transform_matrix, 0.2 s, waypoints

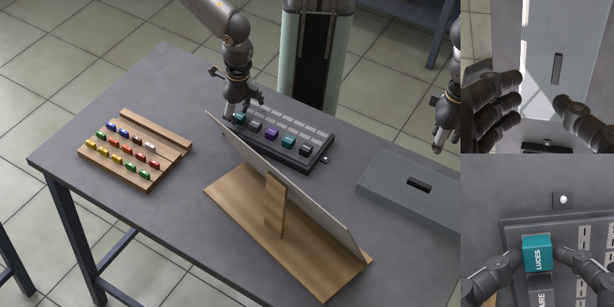R 419 -209 922, -6 1 -100, -88 47 5, 27, tips 0 -22 144, 23 78 145, 0 22 146, -23 78 145. L 587 278 1056, -6 3 -100, 89 -45 -7, 29, tips 0 24 145, 23 -23 147, 0 -23 147, -23 -23 147. Base. Camera 1553 -99 2075, -65 -8 -76, -11 99 -1
right matrix: -0.468 -0.882 -0.055 0.419 -0.884 0.468 0.010 -0.209 0.017 0.053 -0.998 0.922; gripper: 0.027; thumb: 0.000 -0.022 0.144; index: 0.023 0.078 0.145; middle: 0.000 0.022 0.146; ring: -0.023 0.078 0.145
left matrix: 0.452 0.890 -0.062 0.587 0.892 -0.451 0.033 0.278 0.001 -0.071 -0.998 1.056; gripper: 0.029; thumb: 0.000 0.024 0.145; index: 0.023 -0.023 0.147; middle: 0.000 -0.023 0.147; ring: -0.023 -0.023 0.147
base: 0.000 0.000 0.000

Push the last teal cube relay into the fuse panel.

right matrix: -0.468 -0.882 -0.055 0.419 -0.884 0.468 0.010 -0.210 0.017 0.053 -0.998 0.937; gripper: 0.038; thumb: 0.000 -0.029 0.145; index: 0.023 0.092 0.137; middle: 0.000 0.027 0.146; ring: -0.023 0.092 0.137
left matrix: 0.452 0.890 -0.062 0.587 0.892 -0.450 0.033 0.278 0.001 -0.071 -0.997 1.055; gripper: 0.030; thumb: 0.000 0.025 0.145
